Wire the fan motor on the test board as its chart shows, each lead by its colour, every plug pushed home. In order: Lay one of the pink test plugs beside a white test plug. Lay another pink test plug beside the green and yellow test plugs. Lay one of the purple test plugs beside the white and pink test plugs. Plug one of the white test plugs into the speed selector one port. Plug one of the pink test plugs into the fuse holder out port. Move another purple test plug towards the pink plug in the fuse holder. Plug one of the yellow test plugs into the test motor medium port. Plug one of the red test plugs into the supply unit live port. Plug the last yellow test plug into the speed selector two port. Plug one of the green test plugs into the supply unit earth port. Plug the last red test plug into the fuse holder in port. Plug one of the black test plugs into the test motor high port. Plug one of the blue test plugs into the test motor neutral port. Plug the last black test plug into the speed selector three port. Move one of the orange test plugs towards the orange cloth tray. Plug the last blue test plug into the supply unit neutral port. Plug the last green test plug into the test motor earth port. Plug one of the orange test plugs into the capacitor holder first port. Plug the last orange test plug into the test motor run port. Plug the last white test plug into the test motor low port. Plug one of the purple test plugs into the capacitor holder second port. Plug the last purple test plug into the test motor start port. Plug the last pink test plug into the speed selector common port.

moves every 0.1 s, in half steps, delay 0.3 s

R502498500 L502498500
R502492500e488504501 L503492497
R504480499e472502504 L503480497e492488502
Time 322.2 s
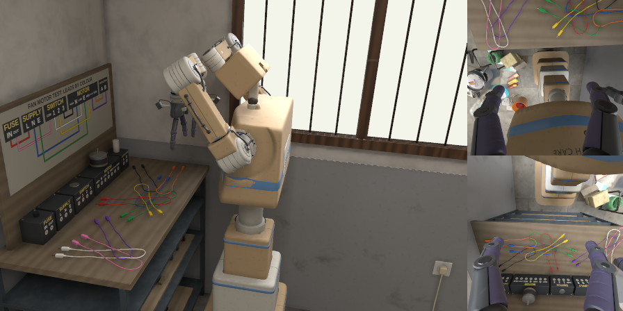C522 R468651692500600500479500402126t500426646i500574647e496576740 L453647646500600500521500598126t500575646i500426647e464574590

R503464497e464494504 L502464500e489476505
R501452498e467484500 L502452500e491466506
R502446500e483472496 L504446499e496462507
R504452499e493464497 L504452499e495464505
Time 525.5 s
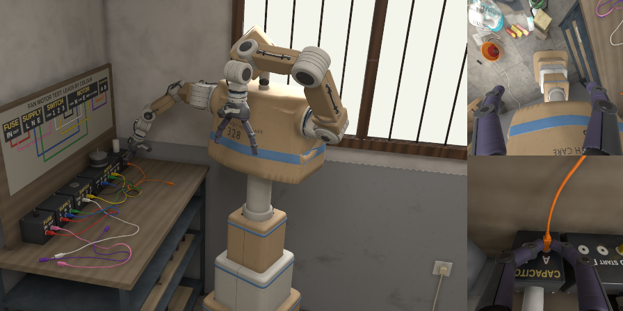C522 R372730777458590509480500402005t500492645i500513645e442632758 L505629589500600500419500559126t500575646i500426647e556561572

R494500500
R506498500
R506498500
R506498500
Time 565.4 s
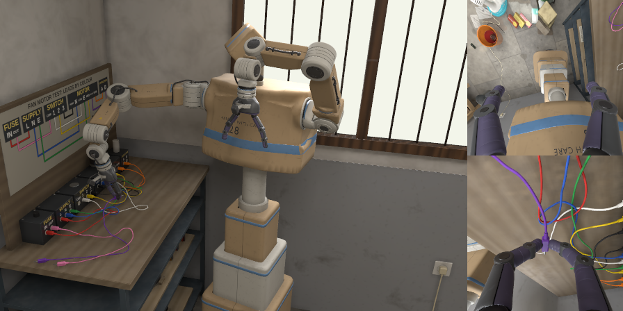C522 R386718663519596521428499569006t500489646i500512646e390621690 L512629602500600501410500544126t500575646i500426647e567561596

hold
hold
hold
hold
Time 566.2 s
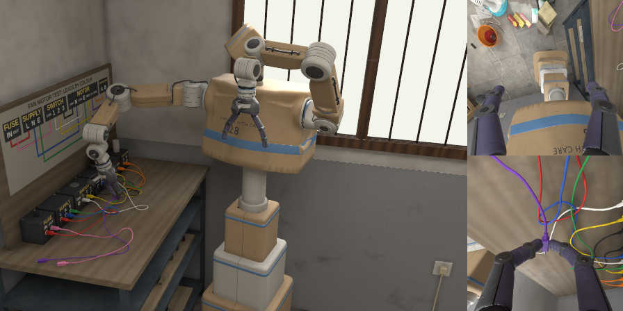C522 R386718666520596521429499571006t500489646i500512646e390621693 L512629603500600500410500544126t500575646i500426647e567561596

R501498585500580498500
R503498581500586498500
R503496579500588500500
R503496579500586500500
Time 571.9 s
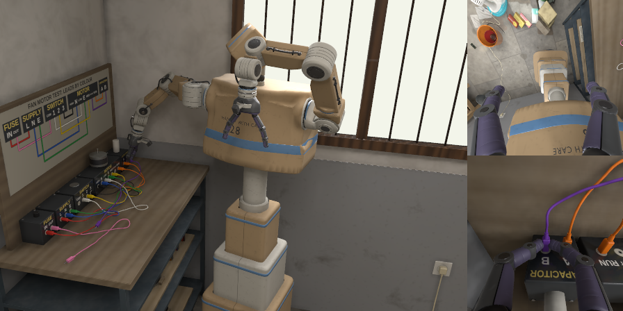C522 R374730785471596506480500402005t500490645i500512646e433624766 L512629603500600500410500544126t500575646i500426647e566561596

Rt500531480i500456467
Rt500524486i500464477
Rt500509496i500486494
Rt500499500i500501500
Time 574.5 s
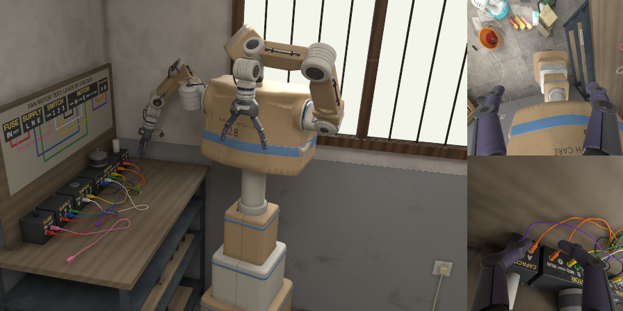C522 R389717770471595491529500404040t500471646i500528646e444608759 L511629592500600500410500544126t500575646i500426647e565562585

hold
hold
hold
hold
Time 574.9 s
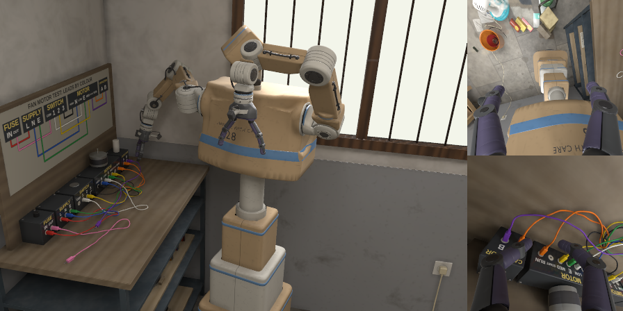C522 R388718768471595491529500404040t500471646i500528646e443609755 L510629590500600500410500544126t500575646i500426647e564561582

hold
hold
hold
R499498476500498500500
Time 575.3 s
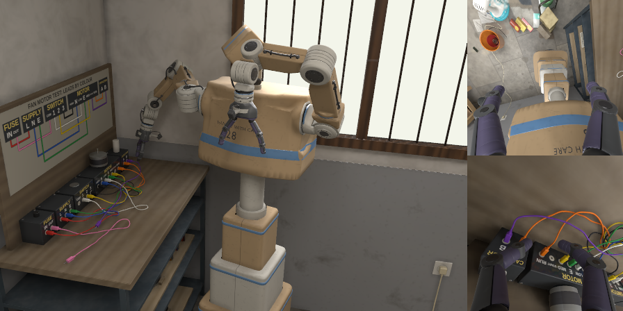C522 R388717767471595491529500404040t500471646i500528646e443608755 L510629589500600500410500544126t500575646i500426647e564561582

R494498443500494500500
R489498414500484500500
R487498396500474500500
R484500388500468500500
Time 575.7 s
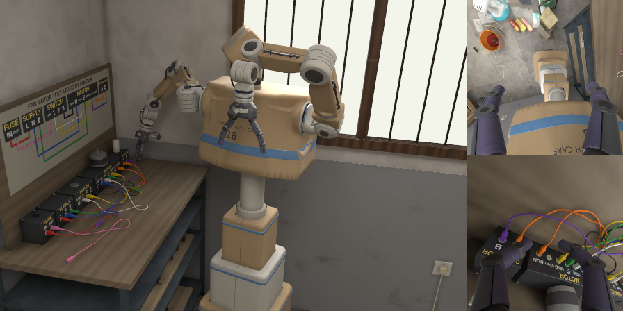C522 R387718761472595491531500405040t500471646i500528646e442607755 L510629589500600500410500544126t500575646i500426647e564561582

R486500392500466500500
R486500392498464500500
R486500392498464500500
R486500388500462500500
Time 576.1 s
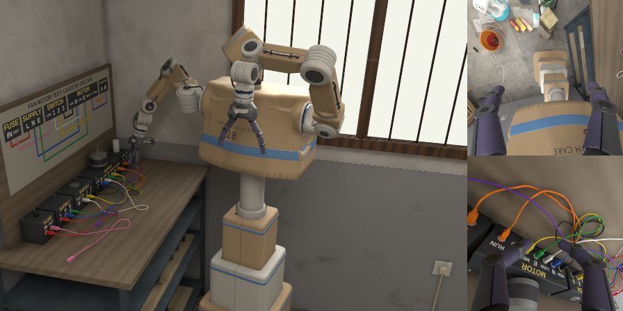C522 R384718737475596485552500414040t500471646i500528646e435605752 L510629589500600500410500544126t500575646i500426647e564561582

R486500388500462500500e443514472
R486500392500464500500e441520467
R484498390500466500500e440520463
R484498390498464500500
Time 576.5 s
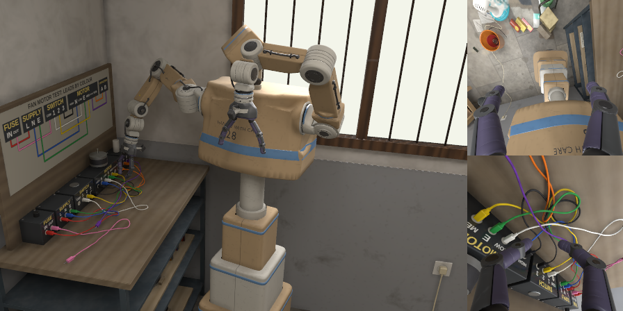C522 R380719713480596479574500432040t500471646i500528646e423607747 L510629589500600500410500544126t500575646i500426647e564562582

R486500392498464500500
R486500388500464500500
R486498388500464500500
R484498388500464502500
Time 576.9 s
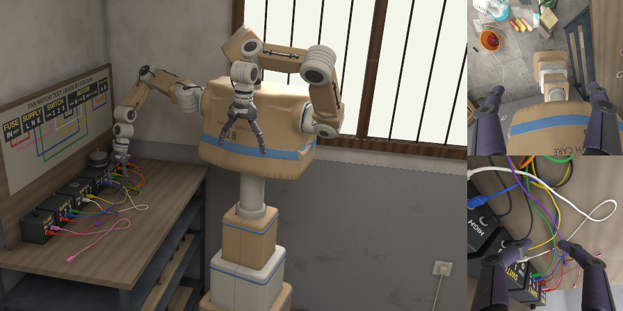C522 R377719688487596474589500455040t500471646i500528646e409611737 L510629589500600500410500544126t500575646i500426647e564561581

R486500392500466502500
R486502392500468500500
R487506398500472500500
R492520425500480502500
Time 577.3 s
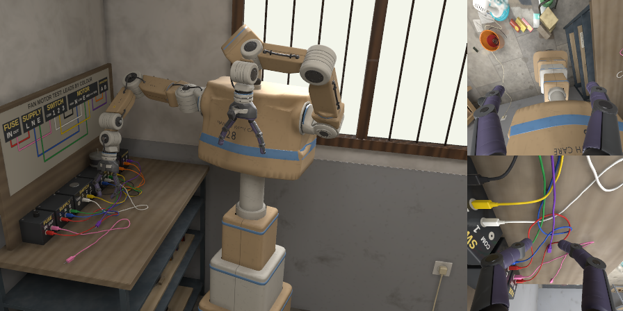C522 R373720663494596471598500481040t500471646i500528646e397618722 L510629589500600500410500544126t500575646i500426647e564561581

R496530459
R500520484500498500500
hold
hold
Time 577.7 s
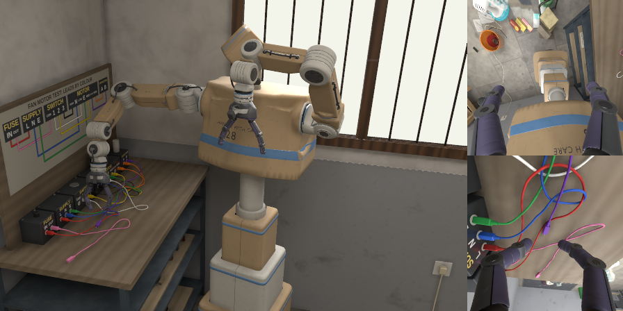C522 R370725646499596471600500496040t500471646i500528646e390624707 L510629589500600500410500544126t500575646i500426647e564561582

hold
hold
hold
hold
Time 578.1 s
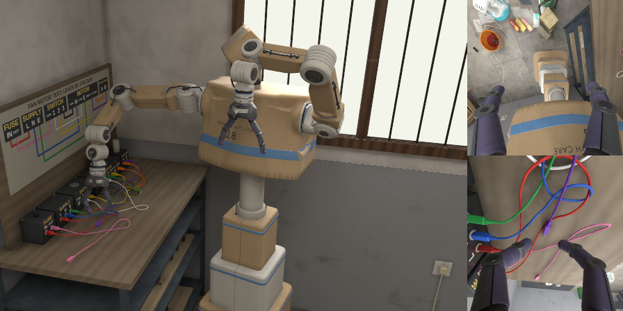C522 R370726646499596471600500496040t500471646i500528646e390625706 L510629589500600500410500544126t500575646i500426647e564561582

R504494502
hold
hold
R502496500
hold
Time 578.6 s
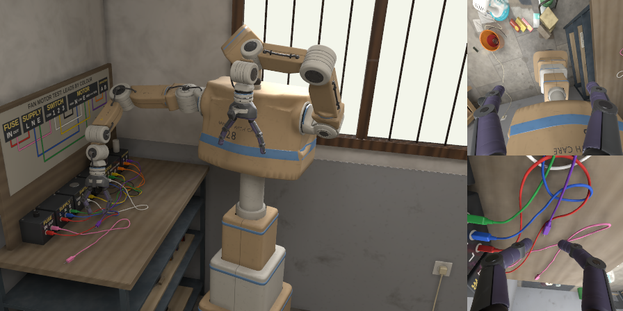C522 R371726646499596471600500496040t500471646i500528646e390624706 L510629589500600500410500544126t500575646i500426647e564561582

R504506498506510501500t500506500i500496501
R507522493518526500500
R509534489522532498500t500506500i500496501
R507538493512528499500t500506500i500494500
R506534499502518500500t500506500i500494500
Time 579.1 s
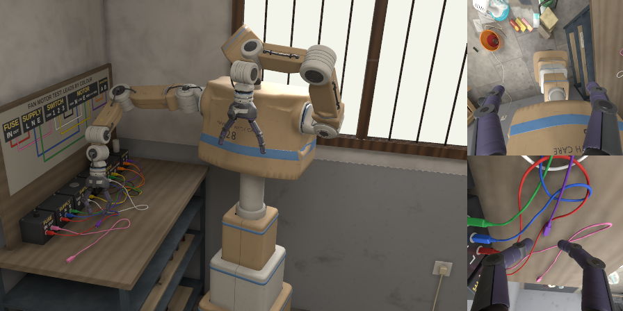C522 R371728645497597477599500487034t500476646i500526647e389626702 L510629589500600500410500544126t500575646i500426647e564561582

R506528503500508500500t500506500i500494500
R504518502t500506500i500494500
R504510500t500506500i500494500
R502502500t500506500i500494500
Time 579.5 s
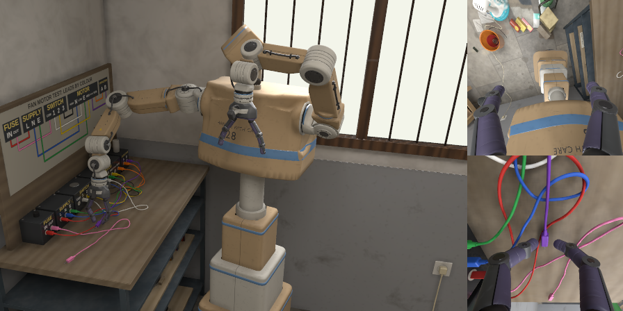C522 R371737645495598483596500473020t500483646i500520647e389631696 L510629589500600500410500544126t500575646i500426647e564561582

Rt500506500i500494500
Rt500501500i500497500
Rt500514494i500479491
Rt500526485i500462477
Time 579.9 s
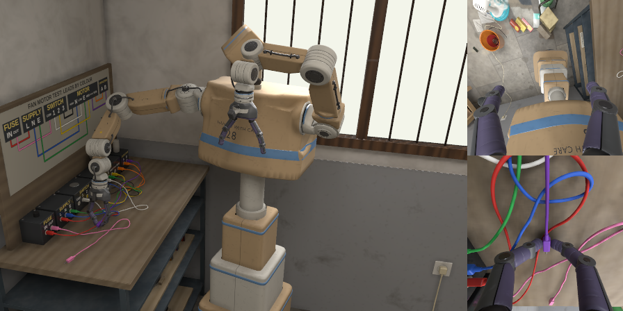C522 R372738644495598483596500473010t500489647i500515647e389631695 L510629589500600500410500544126t500575646i500426647e564561582

Rt500535476i500452463
Ri500453464
Rt500533477
hold
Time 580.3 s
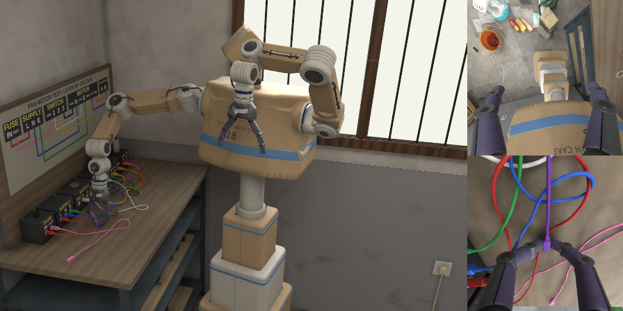C522 R371738644495598483596500473005t500492646i500513646e389632695 L510629589500600500410500544126t500575646i500426647e564561582

R504484500t500532478
R504456500
R502428514500508500500t500530480i500455468
R506410537498518500500t500525485i500461476
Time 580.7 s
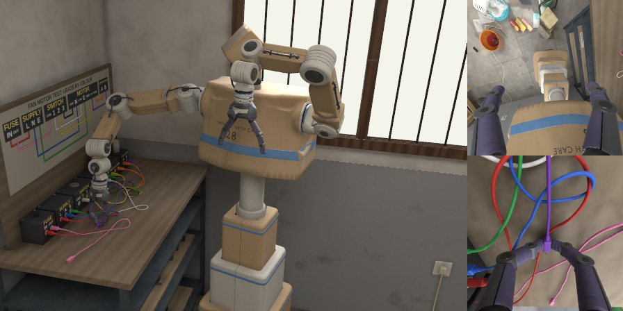C522 R372737644495598483596500473005t500492645i500513646e389631695 L510629589500600500410500544126t500575646i500426647e564561582

R509424563496530502500t500528482i500458471
R512458592496540502500t500531479i500454467
R512482612496548502500t500532478i500453465e540470591 Le496502502
R511492616496550502500
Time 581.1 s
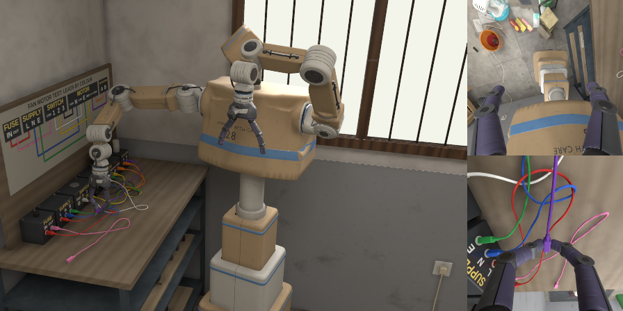C522 R372721652492598482592501460005t500492645i500513646e391623709 L510629589500600500410500544126t500575646i500426647e564561582

R513496614496550504500t500528483i500458472
R513498616496550504500t500523487i500465479
R513498614496548504500t500517491i500473486
R513496616498550504500t500516492i500474487e562476561
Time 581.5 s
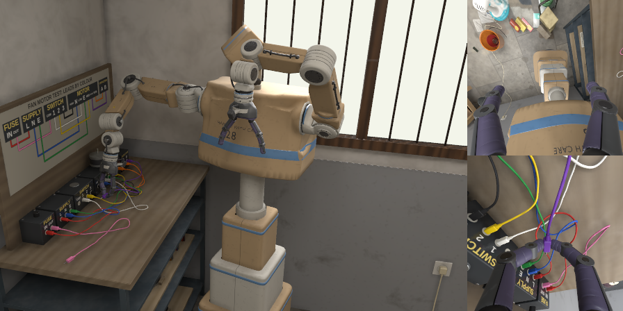C522 R374719677483597484571500429005t500492645i500513646e401616728 L510629589500600500410500544126t500575646i500426647e564561582

R513496616497550506500i500474488
R513498614497550506500
R512498612499548506500
R512496612499548506500
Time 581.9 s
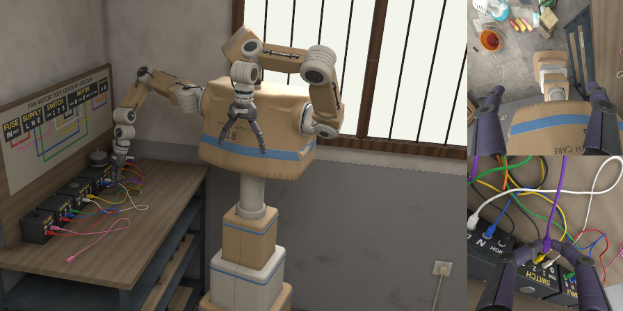C522 R376719702475596489539500408006t500491646i500514647e414610741 L510629589500600500410500544126t500575646i500426647e564562582

R511496614499550506500e557496532
R511496614501550506500e553500528
R508506612502540504500
R500520607502528504500
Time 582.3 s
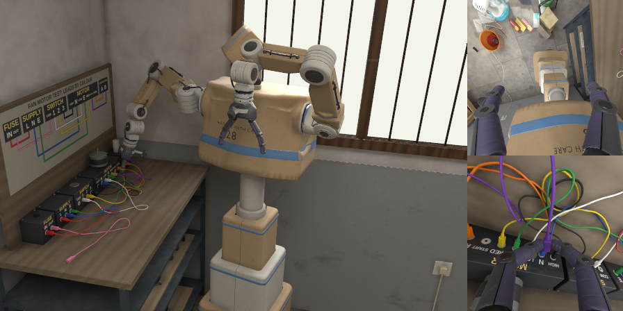C522 R378719727469595499502500400006t500491646i500514647e427607749 L510629589500600500410500544126t500575646i500426647e564561582

R489534583502516502500
R481546544t500520489i500469483
R482540514t500523487i500465479
R492516501500500500500t500526484i500461475
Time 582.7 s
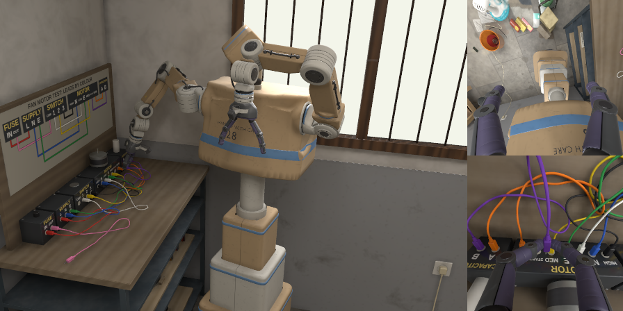C522 R378724750467594507479500402006t500491646i500514647e432611752 L510629589500600500410500544126t500575646i500426647e564561582

Rt500525485i500462476
R504496500t500519490i500469484
Rt500516492i500474487
hold
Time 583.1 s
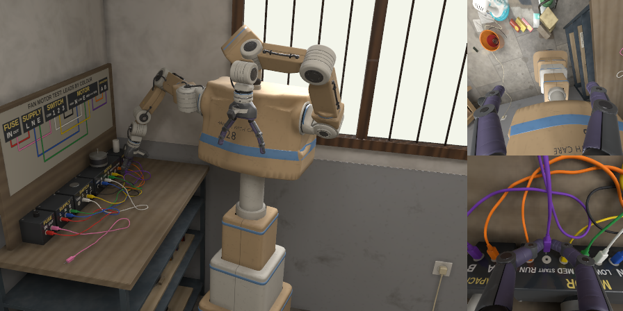C522 R375730752467594507479500402005t500492645i500514647e429616751 L510629589500600500410500544126t500575646i500426647e564561582

hold
R490496501502500504500 Le497492494
R480496502501500506500
R474498501
